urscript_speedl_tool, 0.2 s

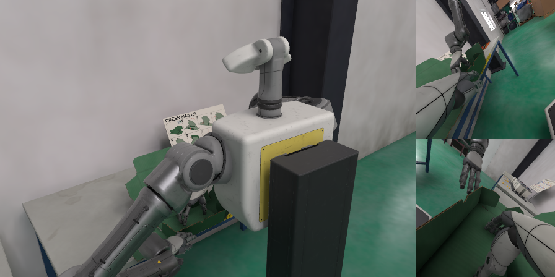R -88 909 1291, -2 100 0, -81 -2 -59, 98, tips 9 -6 134, 25 108 135, 7 108 134, -12 109 131. L -127 920 1031, 7 98 19, -36 21 -91, 39, tips 31 -105 101, 29 -155 105, 5 -166 110, -18 -156 105. Base. Camera 1726, -1 39 92, 100 3 0

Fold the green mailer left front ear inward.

speedl(in_tool([0.000, 0.000, 0.000, 0.00, 0.00, 0.00]), a=5) # right
rq_move(17) # right
set_thumb([0.000, 0.000, 0.000]) # right
set_index([0.000, 0.000, 0.000]) # right
set_middle([0.000, 0.000, 0.000]) # right
set_ring([0.000, 0.000, 0.000]) # right
speedl(in_tool([-0.052, -0.027, -0.024, 0.00, 0.00, 0.00]), a=5) # left
rq_move(160) # left
set_thumb([0.000, 0.000, 0.000]) # left
set_index([0.000, 0.000, 0.000]) # left
set_middle([0.000, 0.000, 0.000]) # left
set_ring([0.000, 0.000, 0.000]) # left
set_base([0.000, 0.000, 0.00])
